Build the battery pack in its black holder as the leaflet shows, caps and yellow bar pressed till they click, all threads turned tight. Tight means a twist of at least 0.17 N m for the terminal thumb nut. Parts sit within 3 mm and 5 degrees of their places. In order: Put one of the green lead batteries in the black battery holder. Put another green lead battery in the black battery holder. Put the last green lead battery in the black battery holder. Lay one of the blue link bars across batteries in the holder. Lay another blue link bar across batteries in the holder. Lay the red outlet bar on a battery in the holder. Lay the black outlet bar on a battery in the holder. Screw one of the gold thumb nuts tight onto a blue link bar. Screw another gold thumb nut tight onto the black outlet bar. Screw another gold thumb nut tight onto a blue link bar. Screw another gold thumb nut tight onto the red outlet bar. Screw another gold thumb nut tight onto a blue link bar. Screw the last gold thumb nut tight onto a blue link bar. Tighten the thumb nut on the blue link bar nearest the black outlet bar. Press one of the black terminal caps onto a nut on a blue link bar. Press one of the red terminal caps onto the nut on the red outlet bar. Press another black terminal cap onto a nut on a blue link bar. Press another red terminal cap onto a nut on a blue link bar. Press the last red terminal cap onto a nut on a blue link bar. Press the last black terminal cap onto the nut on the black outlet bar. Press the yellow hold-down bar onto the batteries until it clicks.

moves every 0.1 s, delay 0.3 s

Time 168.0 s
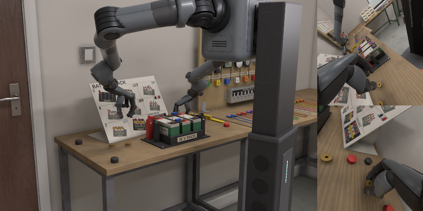C512 R530629757500600500400500497019t517527624i525562625m506563625r487554621e597524708 L463596633500600500420500439025t516474624i525432624m506433624r487460567e460498552

Rt502515496i499493498
R501494501t501514496i499491497m500494498
R500481501
R498464501500503500500t501509498i499494498m500495498
R499451500500506500500e526454518
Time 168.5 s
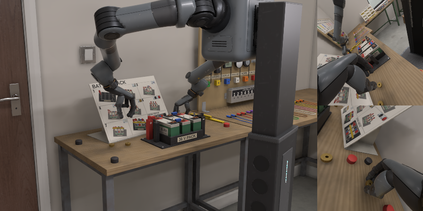C512 R531629757500600500400500497015t517530623i525560625m506563625r487555621e597524708 L463596633500600500420500439025t516474624i525432624m506433624r487460567e460498552

R498443497500508501500t502511498i499493498m500494498e523443516
R495439493500511501500t502513497
R492450489499510500500t502514496i499492497
R491471486499507500500
R491485486499506500500m500494497
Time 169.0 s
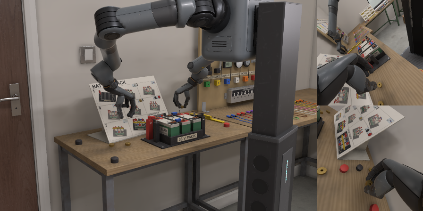C512 R531609757500600501400500505015t517530624i525560625m506563625r487555621e609504715 L463596633500600500420500439025t516474624i525432624m506433624r487460567e460498552

R490489485498505500500t501511497i499493498
R491489484499505500500t501510497i500494498
R492488484500505500500m500495498
R487491477500506500500
R479496466499509500500t501512497
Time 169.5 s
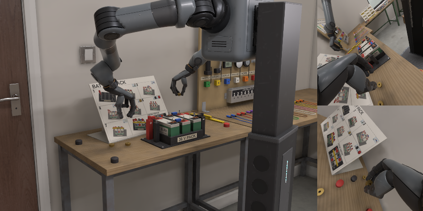C512 R526592751501600500402500520015t517530624i525560625m506562625r487555621e611485717 L463596633500600500420500439025t516474624i525432624m506433624r487460567e460498552

R475501457500512500500t502514496i499493498
R475502450500514501500m500494498
R478503443500515501500
R485503440500515500500e493529496
R491503438500514500500e489527496
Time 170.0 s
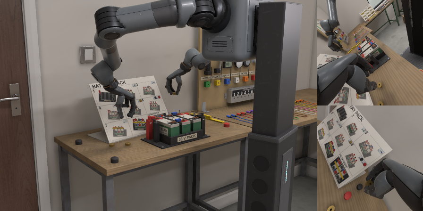C512 R518589735501600500406501535015t517530624i525559625m506562625r487555621e617495715 L463596633500600500420500439025t516474624i525432624m506433624r487460567e460498552

R496504439500512500500e488526495
R501505442500511500500e488527493
R502505450500509500500
R503508458500506500500
R502513472500504500500
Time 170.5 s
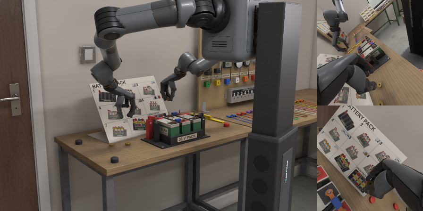C512 R510590702500600500419500559015t517530623i525560625m506562625r487555621e613511713 L463596633500600500420500439025t516474624i525432624m506433624r487460567e460498552

R501515485500502499500
R501510494t501511497i500494498
Rt501509498m500495498
hold
R500500500i500495499
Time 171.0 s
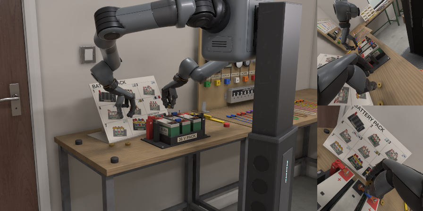C512 R511595683500600500426500568015t517530623i525560625m506562625r487555621e608523708 L463596633500600500420500439025t516474624i525432624m506433624r487460567e460498552

hold
R498500498
R497500496
R496500496
R497500497
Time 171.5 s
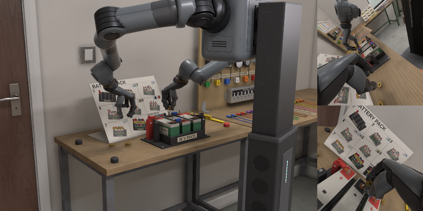C512 R512596682500600500426500567015t517529624i525560625m506562625r487555621e608524708 L463596633500600500420500439025t516474624i525432624m506433624r487460567e460498552

R498502498
R500504499
R501505500
R500505500
R500505500
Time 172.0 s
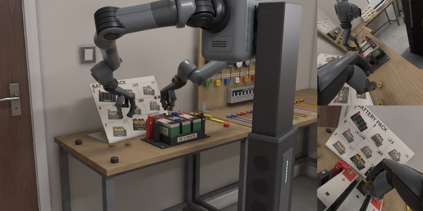C512 R510597681500600500426500567015t517529624i525560625m506562625r487555621e606525707 L463596633500600500420500439025t516474624i525432624m506433624r487460567e460498552

R500505500
R500505500
R500505500
R500506500
R500505500e498500500
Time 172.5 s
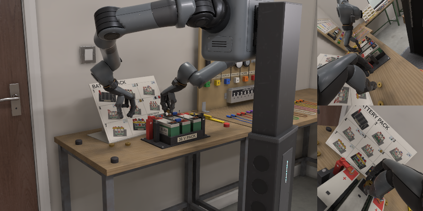C512 R510600681500600500426500567015t517529624i525560625m506562625r487555621e606527706 L463596633500600500420500439025t516474624i525432624m506433624r487460567e460498552

Re498499501
R500500500t501512497i500495498m500495498
hold
hold
hold
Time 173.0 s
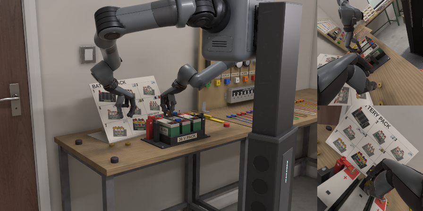C512 R510602681500600500426500567015t517529624i525559625m506562624r487555621e605527706 L463596633500600500420500439025t516474624i525432624m506433624r487460567e460498552

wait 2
R501501500t501507498i500497499m500497499
Rt500501500i500499500m500499500
Rt500499500i500501500m500501500r500501500
R499500498t500498500i500501500m500501500r500502500
R492502490t500498500i500502500m500502500r500503500
R486503481t500497500i500503500m500502500r500503500
R493502476t500494500i501510500m500507500r499509500
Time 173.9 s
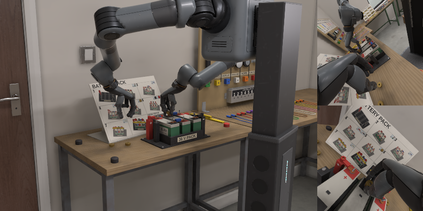C512 R510601681500600500426500567018t517528624i525561625m506563625r487555621e606527706 L463596633500600500420500439025t516474624i525432624m506433624r487460567e460498552

R504500475500500501500t500493500i501511500m500509500r499512500
R514500487t500495500m500507500r499508499
R522500506t500498500r500503498
R526500518m500500499r500497497 L500499497
R526501526m500493498r500496498 L502499500
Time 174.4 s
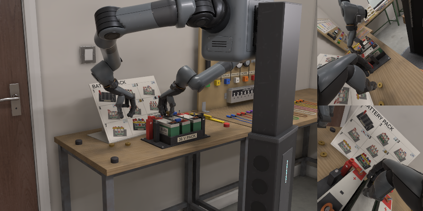C512 R509602674500600501427499568034t517521624i526571625m506573625r485578623e602532703 L463596634500600499420500440025t516474624i525432624m506433624r487460567e460498552

R506501530m500489498r500497500e507485508
R486502532i499492499m500493499r500497501e489492506 L503499502
R475500514m500499500e481502501 L501500501
R474499493e479509497
R476498482t501504500e478512494 L498500498
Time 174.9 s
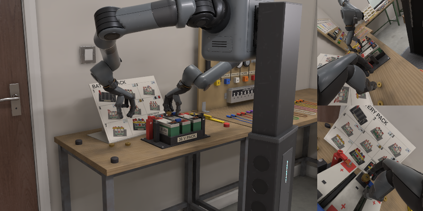C512 R514602685500600500426500567037t517520624i526575625m506573624r485575620e611525706 L463596633500600500421500439025t516474624i525432624m506433624r487460567e460498551

R481498475t503507499e480513492
R496498467t506512499e489514491 L499500499
R515500466t502506499e503511492
R525500486t501500500e516500499
R528500510e525489506 L502499501
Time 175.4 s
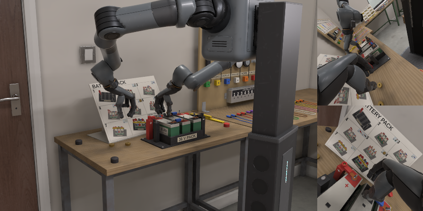C512 R504602679500600500426500568037t516519624i526573625m506573624r485573621e601529705 L463596633500600500420500440025t516474624i525432624m506433624r487460567e460498552

R529502522t500498500r501491499e528483509
R526503527r501491499
R506502529m500489499r500497499
R486502531m500494499r500501500 L502499501
R474499514m500499500
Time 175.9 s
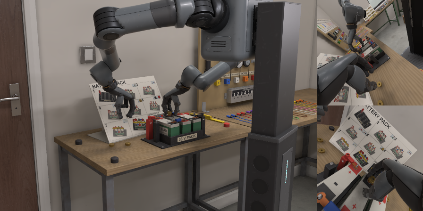C512 R514602678499600500425499567041t517521623i526577625m506580626r485573621e608528705 L462596633500600500421500439025t516474624i525432624m506433624r487460567e460498552

R474499493m500501500e477508498 L498501499
R476499482t500504500e477510496
R481499476t503507500
R496499467t506512500
R515500465t502506500 L499500499
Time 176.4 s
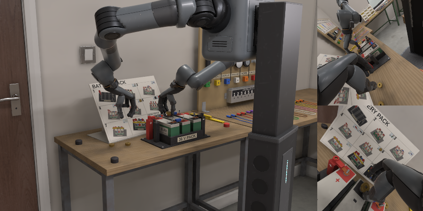C512 R507603685500600500426500568043t512513623i526573625m506572624r485573621e605526706 L463596634500600500420500440025t516474624i525432624m506433624r487460567e460498552

R525500486t500501500e516499500 L501499500
R529500511t499498500e524487508
R530501522r501491499e528482510
R526502527r501490499e525482508
R505502529m500489498r500497499e508487506 L502499501
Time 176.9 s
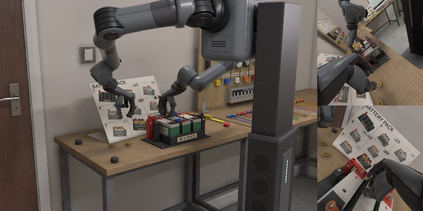C512 R510602674499600501426499567034t517522623i526573625m506574625r484581622e603531703 L463596633500600500420500439025t516474624i525432624m506433624r487460567e460498551

R486502531r500501500e491494505
R475499514m500499500r500502500e481502501
R475500494e478509497
R476500482t501504500 L498501499
R481499475m500501500
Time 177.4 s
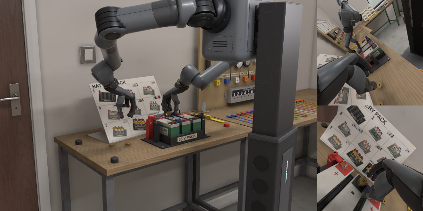C512 R512602687500600500426500568037t516519624i526573625m506572624r485572621e609524707 L464596634500600500420500440025t516474624i525432624m506433624r487460567e460498552

R496499467t507512500 L499500499
R515501466t502506500e502510493 L499500499
R525500486t500501500
R528499510 L502499501
R529501522t499498500r501491499 L502499501
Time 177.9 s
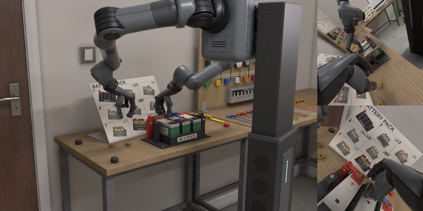C512 R506603674500600500426500568035t517521624i526573625m506573624r485573621e600531704 L463596633500600500420500439025t516474624i525432624m506433624r487460567e460498552

R528502525m500495499r501490499
R520501516t500499500m500489498r500497500
R513502507i499491499m500493499r500501500 L502499501
Ri499489499
Ri499489499 L501499499
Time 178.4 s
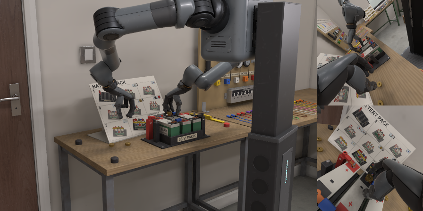C512 R517602681499600501426499567041t517521624i527582625m506575625r485572621e611526706 L462596633500600500421500439025t516474624i525432624m506433624r487460567e460498551

R500500497i499490499m500495499 L500500497
Ri499491499 L500500498
R497500500i499491498e495497502
R484500512e487496504 L501499499
R473500518
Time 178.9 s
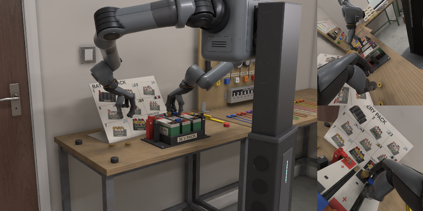C512 R518602682500600501427499568037t517521624i526575625m506573625r485573621e613525707 L463596634500600500420500440025t516474624i525432624m506433624r487460567e460498552

R471499507i500501500m500502500 L499500499
R476499492i500505501m500503500
R480499483t501504500i501506502
R484499475t506509500i500504501
R500499467t506512499e491511493 L499501500
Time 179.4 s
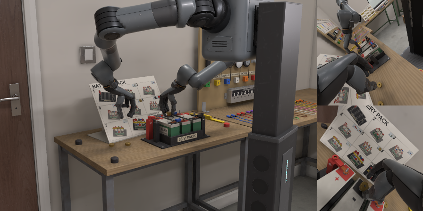C512 R508603686501600500426500568038t514515624i525567623m506571624r485573621e606525707 L463596633500600500420500439025t516474624i525432624m506433624r487460567e460498551

R518501468t501504500e505506496
R526500491t499500500
R528500514t499498500
R529501523r501490499
R524503529r501491499 L502499501
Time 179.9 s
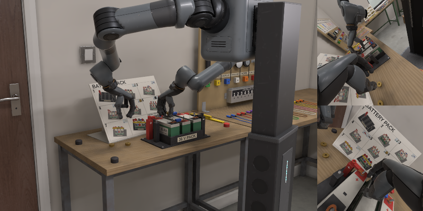C512 R508602672499600501426499567034t518522624i526572625m506573624r484580622e600531704 L462596633500600500420500439025t516474624i525432624m506433624r487460567e460498551

R501502530m500489499r500498500e504487507
R482501528i499492499m500496500e487494505 L502499501
R474499509i500497500r500502500e480504500
R475500491m500501500r500501500e478510496 L498501499
R476499481i500501500e477512494 L498500498
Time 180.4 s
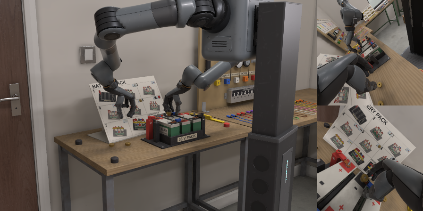C512 R514602686500600500426499567036t517521623i526574625m506572624r485572621e610524707 L463596633500600500420500439025t516474624i525432624m506433624r487460567e460498552

R483498473t504508500
R500499466t505512500 L499500499
R518501469t502504500
R526500491t501500500
R529500514t499498500e525485509 L502499501
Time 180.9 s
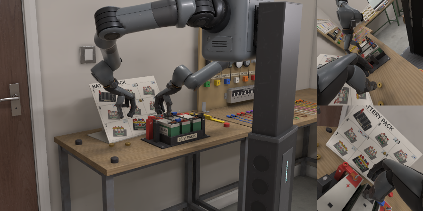C512 R504602678500600500426500568037t516520624i526573625m506573625r485573621e599528705 L463596633500600500420500440025t516474624i525432624m506433624r487460567e460498552

R530501524r501490499e527480511
R523503529r501491499e522482508
R501502530i500498500m500489498r500498500e504488506 L503499501
R482501527i499492499m500496499r500501500
R473499509i500497500m500499500
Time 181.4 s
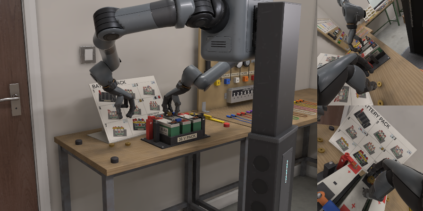C512 R515602679499600500425499567042t517521624i526579625m506579626r485573621e608526707 L462596633500600500421500439025t516474624i525432624m506433624r487460567e460498551

R475500490m500501500 L498501499
R477499481t501505499
R484498474t505508500m500501500 L499500499
R500499467t505511499e491511493 L499500499
R518500469t502504500e504507496
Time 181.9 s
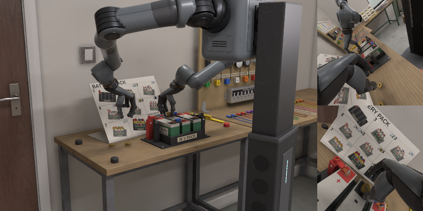C512 R507603684501600500426500568044t512512624i526573625m506572624r485573621e604525707 L463596634500600500420500440025t516474624i525432624m506433624r487460567e460498552

R526500492t500501500e517497502
R529501513t499499500 L502498501
R529501523r501491499
R524503530r501490498 L502499500
R504502533t500499500m500489498r500496499 L503499501
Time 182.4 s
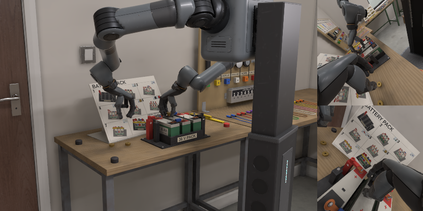C512 R510602674499600501426499567035t517522623i526573625m506575625r484581622e602529705 L462596633500600500420500439025t516474624i525432624m506433624r487460567e460498551

R487503536m500489498r500501500e489493505 L504499503
R476500512m500498500
R477500492500500500500 L498501500
R483499482500496500500t501506500m500502501 L496501497
R493499481500491500500t503508500 L498500496
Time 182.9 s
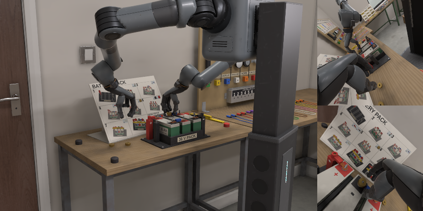C512 R512602687500600500426500567039t516517624i526573625m506571624r485572621e608523708 L464595634500600500420500440025t516474624i525432624m506433624r487460567e460498552

R506499490500486501500t505510500m500501500 L500500498
R515500500500479501500e517479510
R513500503500466500500t501500500
R505499502499461500500t499498500
R501499501499476500500 L500500501
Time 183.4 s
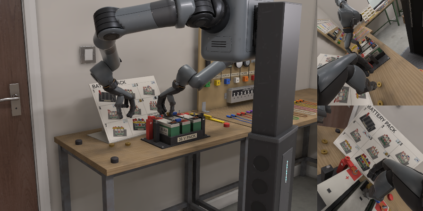C512 R508603681500600500416500554034t517522624i526573625m506573625r485573621e604524708 L463596633500600500420500439025t516474624i525432624m506433624r487460567e460498551

hold
R500500499500499500500
hold
hold
R501500500506500499500t500504500i500496500m500496500r500496500
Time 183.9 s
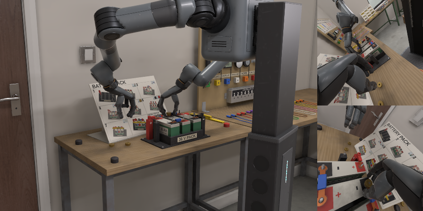C512 R511602681500600500401500515035t517521624i526573625m506573625r485573621e608513713 L463596633500600500420500439025t516474624i525432624m506433624r487460567e460498552

R501500499512500498500t500505500i499495500m500495500r500495500
R500499497514501498500t500505500i499495500m500495500
R500500497514501498500t500504500i499494500m500495500r500495500
R500500497511500498500t500504500i499494500m500495500r500495500e487506498
R500500498508500498500t500504500i499494500m500495500
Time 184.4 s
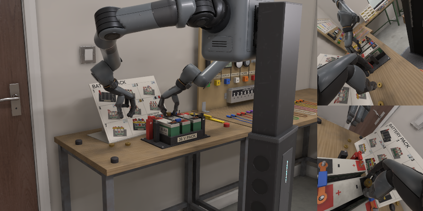C512 R511602682502599512401500515028t517525624i525569625m506569625r485569621e607515712 L463596633500600500420500439025t516474624i525432624m506433624r487460567e460498552

R500500500504501499500t500504500i500500499m500495500r500495500
Rt500504500m500497500r500495500
Rt501507498i499493498m500498499r501493500
R501500500500501500500t502521493i499483496m500494497
Rt503527489i498480494m500492496
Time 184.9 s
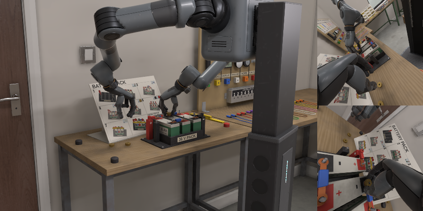C512 R511602681504596527401500517018t517529624i525565625m506563625r486563621e602518711 L463596633500600500420500439025t516474624i525432624m506433624r487460567e460498552

R500500500500501500500t503528489i498479493m500491496
R500500500500503500500t504531486i498478491m500490495
R500500501500507500500t505534484i498476490m500489495
R500500501500515499500t505535482i498475489
R499500501501522499500m500488495
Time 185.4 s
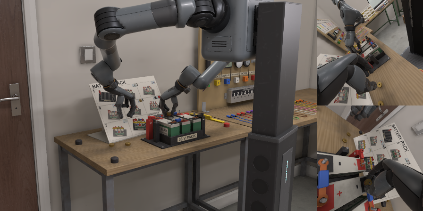C512 R511602681505596527402500519014t517532623i525563625m506563625r487557621e602518711 L463596633500600500420500439025t516474624i525432624m506433624r487460567e460498552

R499500501501526499500e485518490
R500500502501528499500 L500500500
R500500502501529499500
R501500502500527499500t509535483
R501500502500522499500
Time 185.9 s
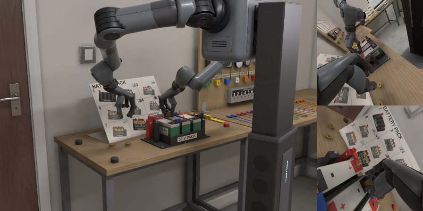C512 R511602681514596523415500553013t514533623i525562625m506563624r487557621e597525707 L463596633500600500420500439025t516474624i525432624m506433624r487460567e460498552

R502500502501518499500e489509491
R503500501501510500500
R503500501
Rt511535482i498477490m500488494
hold
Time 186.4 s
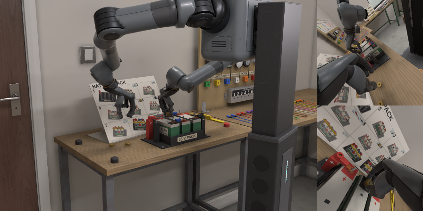C512 R510602681522596515444500583013t513533623i525562624m506563624r487557621e590534700 L463596633500600500420500439025t516474624i525432624m506433624r487460567e460498551

Rt508527489i499482493m500491496
Rt502510497i499494498m500497499
R502501501t498500500i500501500m500501500r500501500
Rt499499500m500501500r500502500
R503500501t499499500i500501500m500502500r500503500
Rt500498500i500501500m500502500r500503500
